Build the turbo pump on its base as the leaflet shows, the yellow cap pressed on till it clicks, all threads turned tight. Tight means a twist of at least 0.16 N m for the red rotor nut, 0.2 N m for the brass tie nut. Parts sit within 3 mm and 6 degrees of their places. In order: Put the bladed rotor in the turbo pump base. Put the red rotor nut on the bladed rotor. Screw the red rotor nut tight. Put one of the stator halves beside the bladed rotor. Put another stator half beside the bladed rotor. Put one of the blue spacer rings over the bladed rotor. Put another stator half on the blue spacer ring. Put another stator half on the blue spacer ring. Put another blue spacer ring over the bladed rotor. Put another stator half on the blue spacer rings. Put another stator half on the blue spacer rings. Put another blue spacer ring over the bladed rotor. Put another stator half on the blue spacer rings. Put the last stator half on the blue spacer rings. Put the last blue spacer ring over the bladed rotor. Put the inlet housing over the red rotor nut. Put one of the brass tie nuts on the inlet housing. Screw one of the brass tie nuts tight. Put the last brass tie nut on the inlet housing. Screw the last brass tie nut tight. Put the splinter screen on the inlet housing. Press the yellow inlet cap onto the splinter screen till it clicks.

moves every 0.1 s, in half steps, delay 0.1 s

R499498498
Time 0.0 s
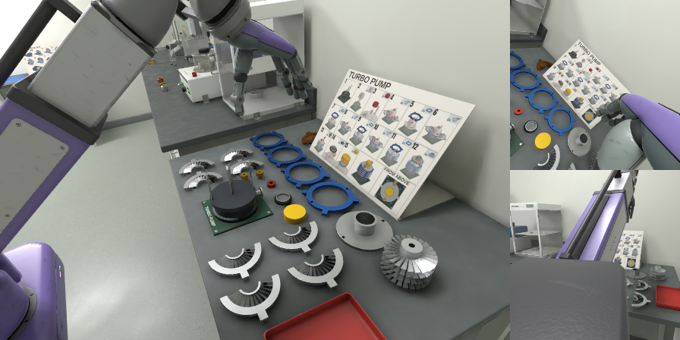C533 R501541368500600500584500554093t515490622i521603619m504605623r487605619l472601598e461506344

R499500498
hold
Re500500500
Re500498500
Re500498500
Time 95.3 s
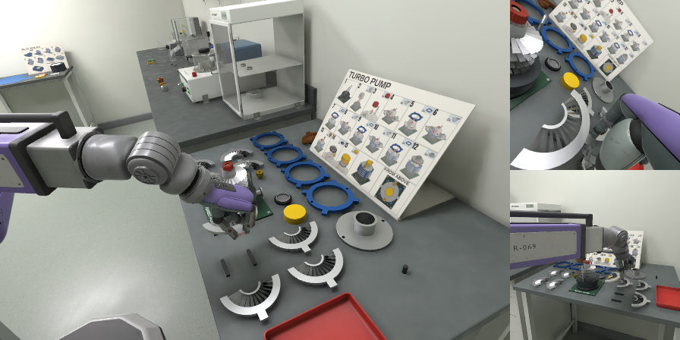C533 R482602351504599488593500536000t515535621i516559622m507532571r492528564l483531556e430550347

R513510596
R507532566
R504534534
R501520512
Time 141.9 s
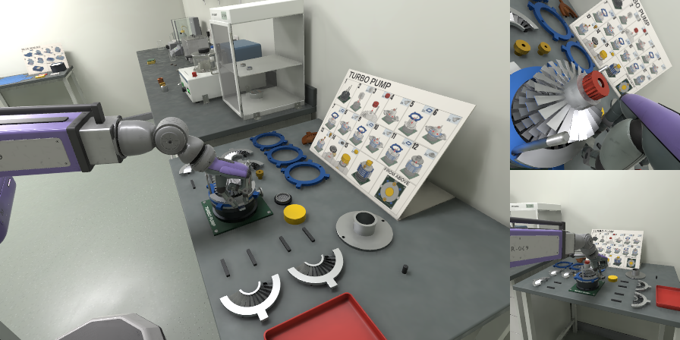C533 R480609384510597476593499536000t515532621i516561622m507533570r492529565l482531557e425557379

Rt501498499i500503500
Rt501494500i499507501m500501506r500500503l500500502
Rt500492501i499508501r499501507l500500508
Rt499495501i499505500m500501508r499501506l501499508
R501496494m500500508l500501506
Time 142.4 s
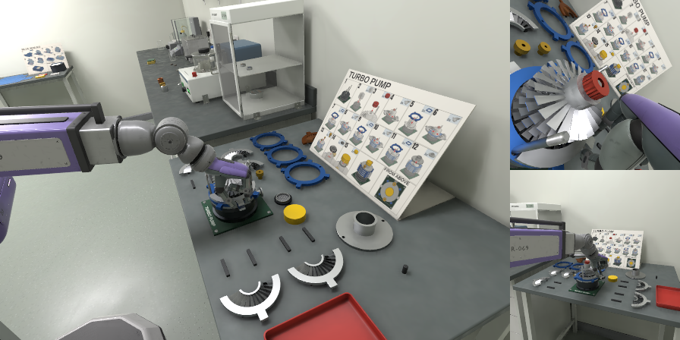C533 R480609384510597476593499536008t516527621i515567623m507534575r492529568l482531560e425557379

R506484481m499500507r500501503l500501502
R511466470t500501500m499501506r500501503l500501502
R508438477r500501503l500501503
R502416489m500501502r500501503
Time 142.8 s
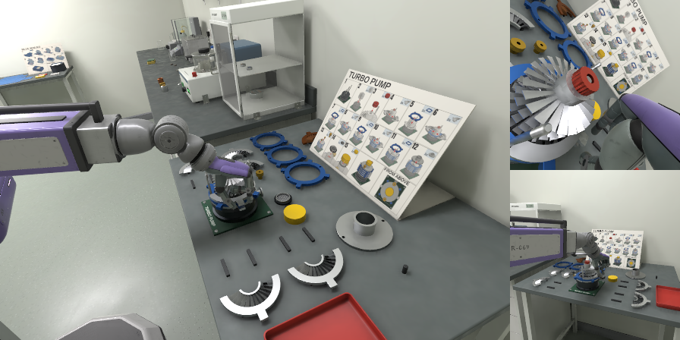C533 R481606381511597476593499536011t515525622i515569623m506534583r492531574l482531565e426555376

R499402498m500501502l500501502
R499402508m500502502r500500502l500501502
R497412531l500500504
R494430558497500500500l500500503
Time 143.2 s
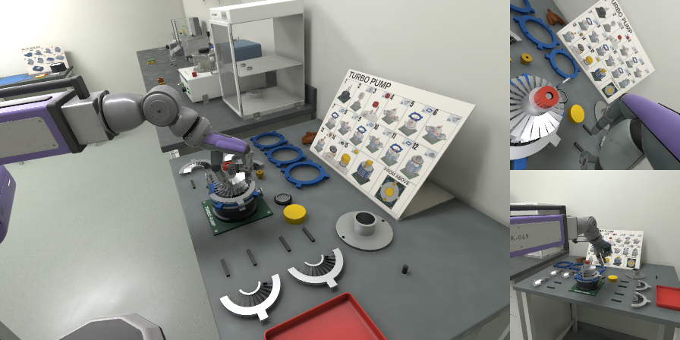C533 R481589381511597476593499536011t515526622i515569623m506536586r492532577l482532568e426541376

R491470585494500499500l500500501
R487508604494498499500l500500501
R487530614494498499500
R488538616496500498500
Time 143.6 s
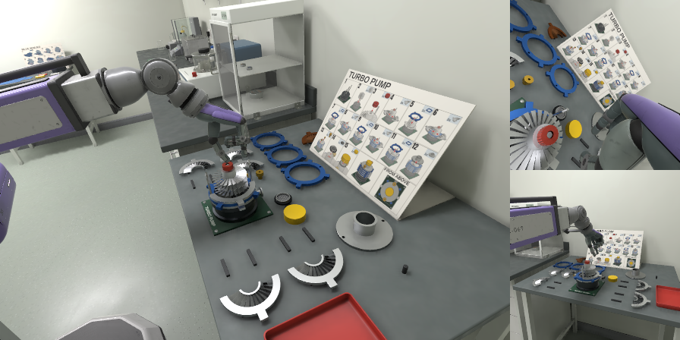C533 R480581395511596474593499537012t515526622i515569623m506537587r492531578l482532570e425535389

R487540614496500498500
R487540614496500498500
R487538614496498498500
R489538613496498498500
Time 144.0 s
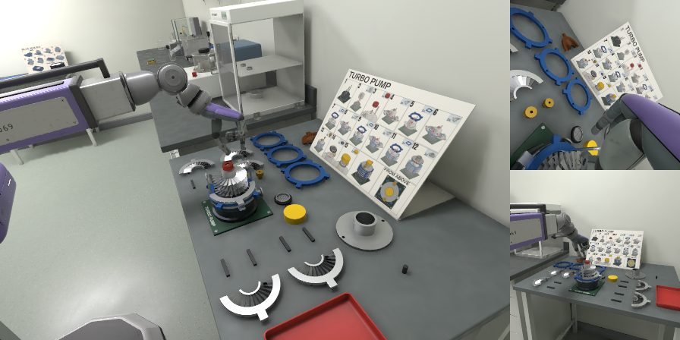C533 R477589418512595470593499537012t515526622i515569623m506537587r492531578l481532571e424541409

R489540613496498498500
R489542613497500500500
R488544611497500500500
R489550606496500498500
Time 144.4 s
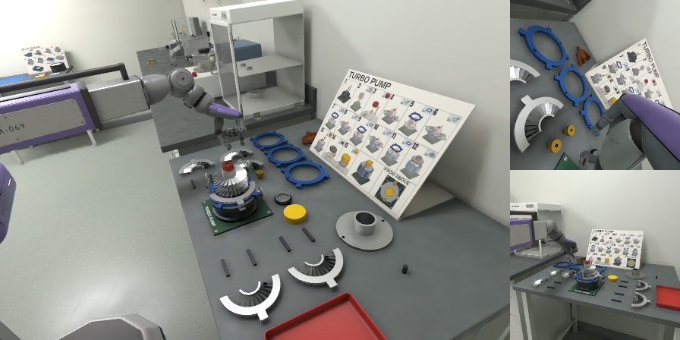C533 R475597441514593467593500537012t515526622i515569623m506537587r492531578l481532571e423549429

R489562596494498499500
R490572580494498499500
R492572552
R496562525499500498500
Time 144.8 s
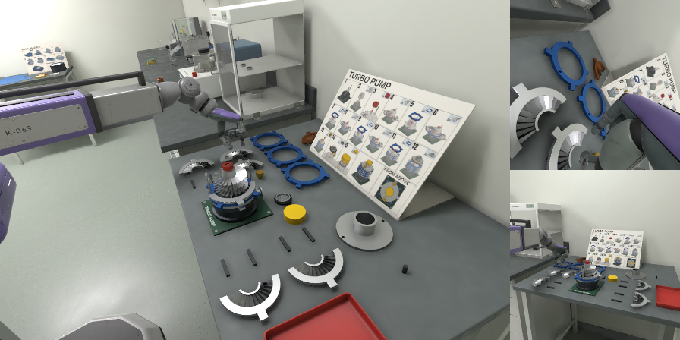C533 R473609460514592463593501537012t515526622i515569623m506537587r492531578l481532571e423559448

R497536507
hold
hold
hold
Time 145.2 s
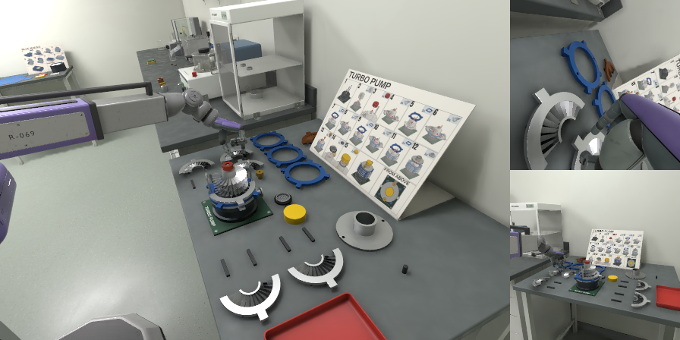C533 R473618464515591462593500537012t515526622i515569623m506537587r492531578l481532571e422567452

hold
hold
R500498497
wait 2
R499500496
R499514496
R499528496t500501500i500502500
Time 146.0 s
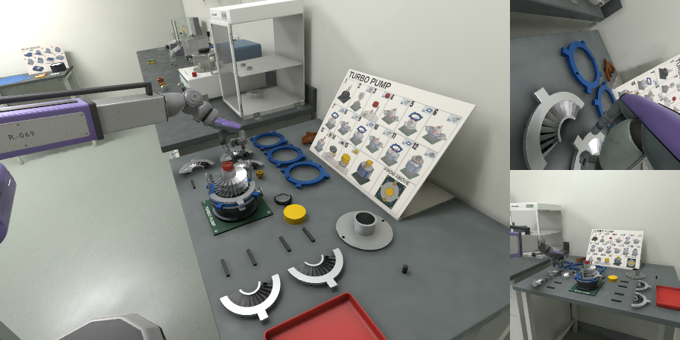C533 R473618463515591462593500538012t515526622i515569623m506537587r492531578l481532571e422567452

R500538497t500503500i500499500
R500534497
R499522498
Ri500499500
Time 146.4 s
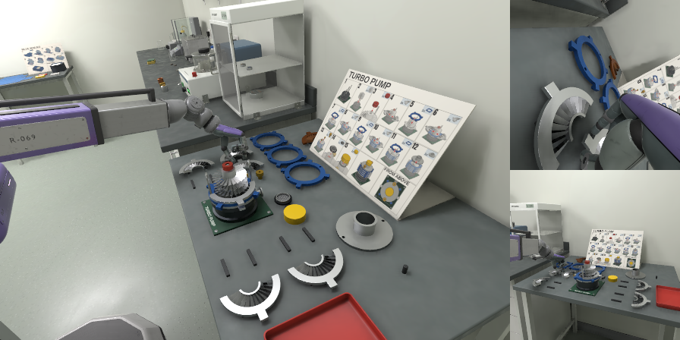C533 R473625463515591462593500537010t515528622i515569623m506537587r492531578l481532571e423572452

R499498498i500499500
Rt500502500i500499500
Rt500504500i500498500
hold
Rt500503500i500498500
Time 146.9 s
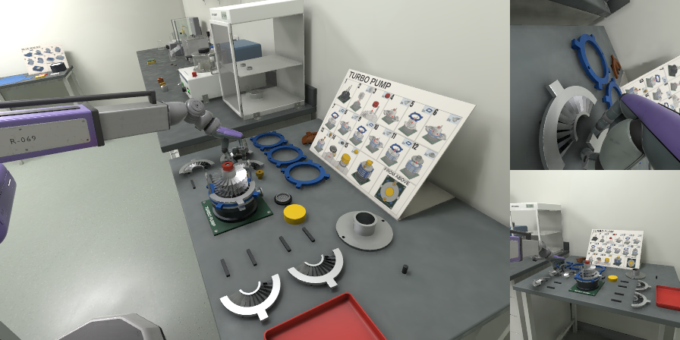C533 R473626463515591462593500537006t515531622i515567623m506537587r492531578l481532571e423573452

Rt500503500i500498500
Rt500503501i501497500
Rt500503500i501496499
Rt500504500i501495499
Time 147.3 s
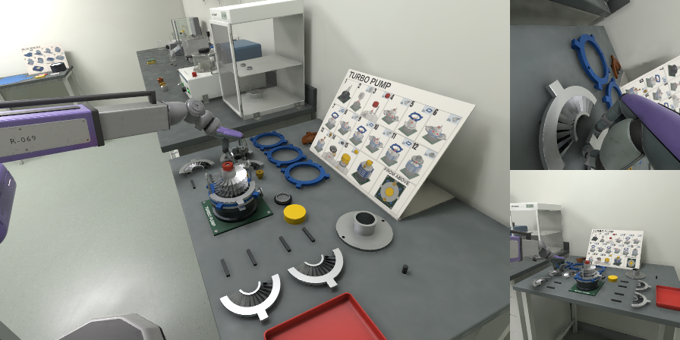C533 R473626463515591462593500537002t515534622i515565623m506537587r492531578l481532571e423573452

Rt500501499i499500500
Rt502517493i502484496m500499498r500499498l501500498
Rt505531483i506467487m500498496r500499496l502499496
Rt506539474i509457477m500498496
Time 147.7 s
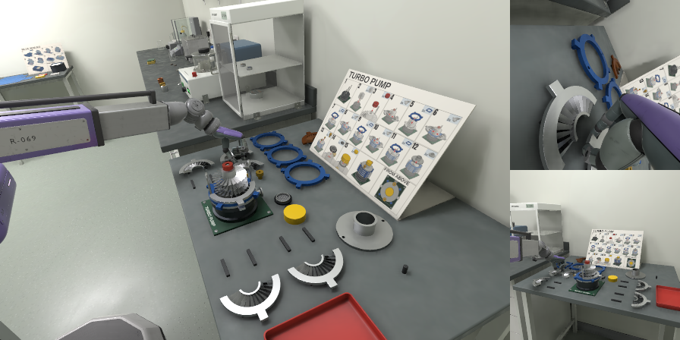C533 R473626463515591462593500537000t515536622i516563622m506537587r492531578l482532570e423573452

Ri509458478m500498496r500499496l502499496
Rt506539475i509458477m500498496r500499496l502500496
Ri509457477m500498496r500499496l501499496
Rm500499496r500499496l501499496
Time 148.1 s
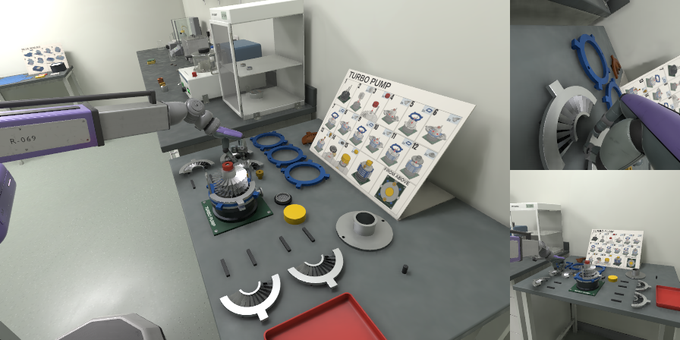C533 R473626463515591462593500538000t515538621i516562622m506534581r492530573l483531564e423573452

Rm501499496r500499496l501499496
Rm501499496r500499496
R500484497m500499496r500499496
R500458497m500499496r500499496l500501499
R500436497
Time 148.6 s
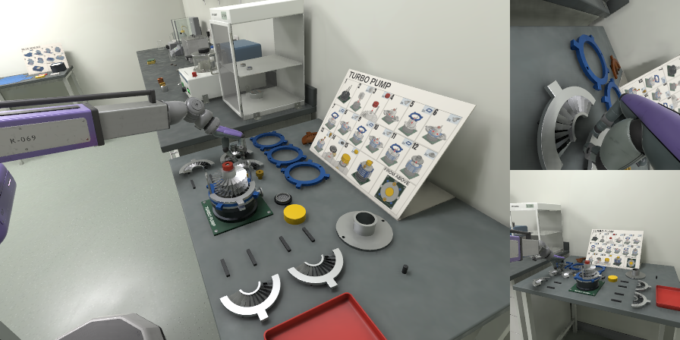C533 R473624463515591462593500538000t515538621i516562622m507532575r492528568l484530559e423573452

R498424497m500500497r500500497l500501499
R494418487
R488418472
R478430447m500500498r499501498
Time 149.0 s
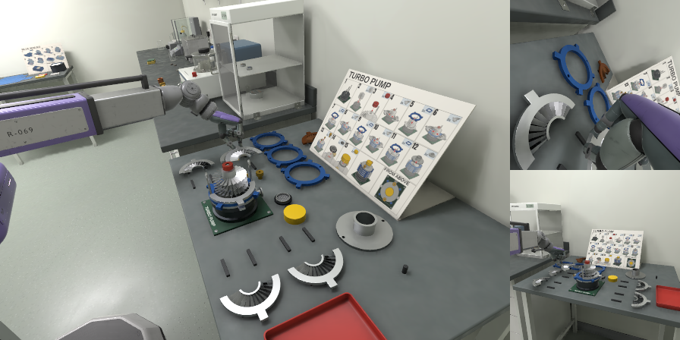C533 R472610462515592463593500538000t515538621i516562622m507532572r492528565l483531557e422561451

R468450423499500498500
R458470402
R456488392
R459496399
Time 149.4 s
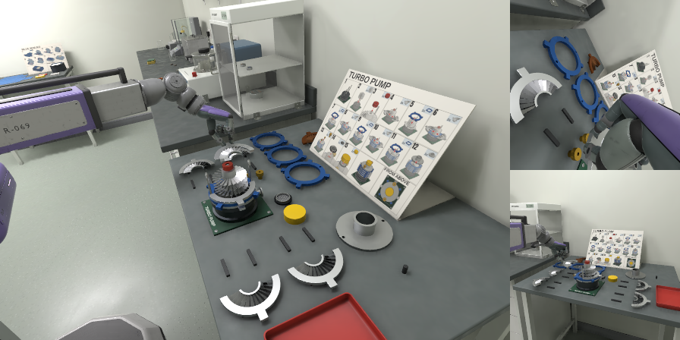C533 R466601447516591463593499538000t515538621i516562622m507532570r492529565l483531557e415552438

R466500416
R475500444
R488500472
R497498492
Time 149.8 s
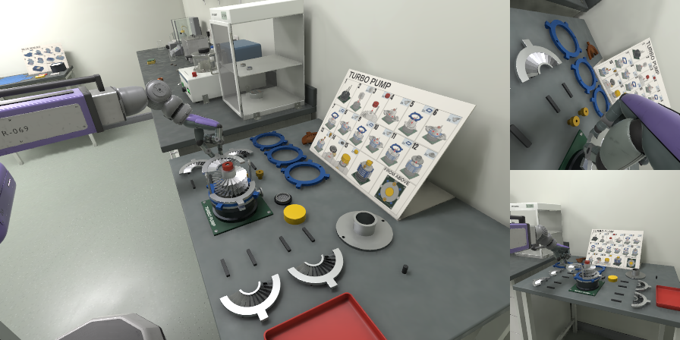C533 R460601432516591463593499538000t515538621i516562622m507532570r492529565l483531557e407552423

hold
hold
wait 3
R500500500
hold
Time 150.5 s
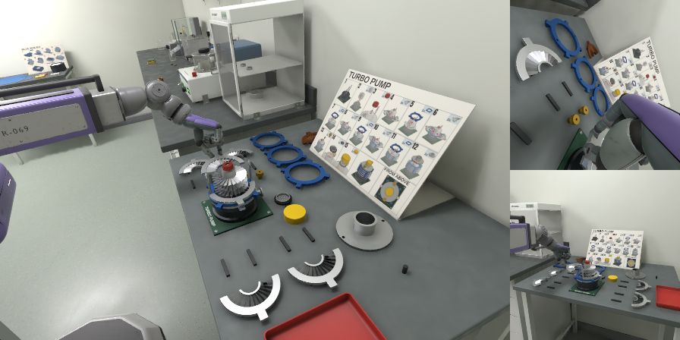C533 R460601432516591462593500538000t515538621i516562622m507532570r492529565l483531557e407552422

hold
hold
R501508492502502499500
R504520485
R506526481502502496500
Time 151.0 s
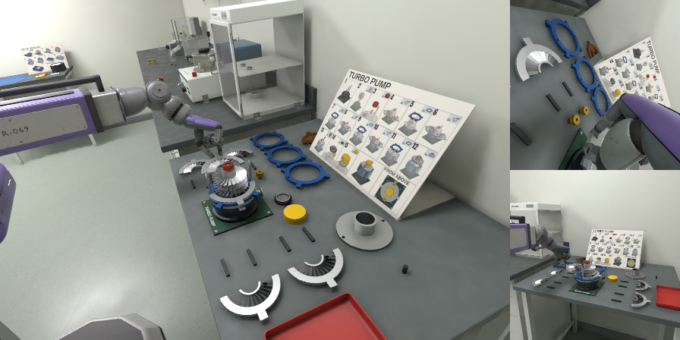C533 R460602432516591462593499537000t515538621i516562622m507532570r492529565l483531557e407553422

R506526484502502496500
R502526489500502497500
R501524494
R499514498
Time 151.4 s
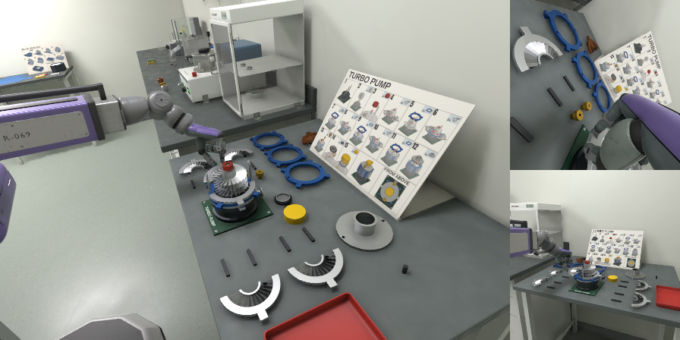C533 R461607429517591463593497536000t515538621i516562622m507532570r492529565l483531557e407558420

R499506498t507537476i509457476r500500498
hold
hold
hold
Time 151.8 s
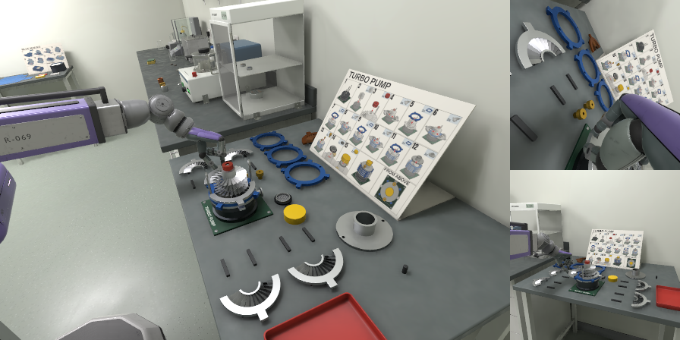C533 R461610429517591463593497536000t515538621i516562622m507532570r492529565l483531557e407559420

R500498497
R503498493
R503498490
R504498488
R504498488
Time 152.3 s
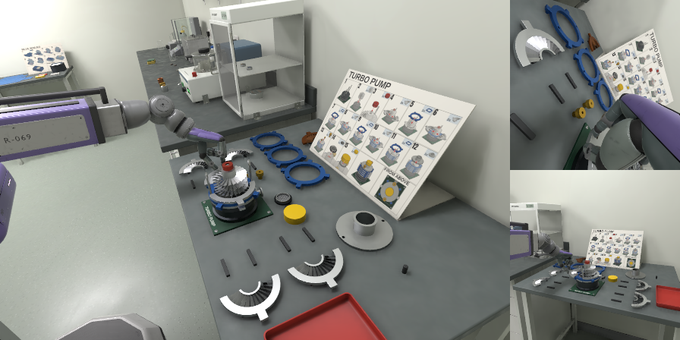C533 R462609428517591463593497536000t515538621i516562622m507532570r492529565l483531557e408559420

R505498487
R505498487
R504498485
R504498485
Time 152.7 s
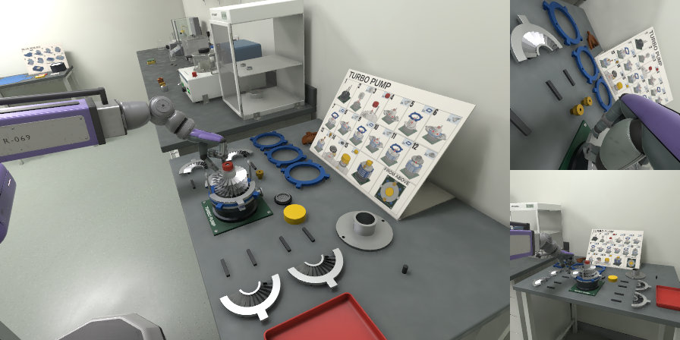C533 R463609426517591463593497536000t515538621i516562622m507532570r492529565l483531557e408559418

R504498488
R504498488
R504498488
R504498485
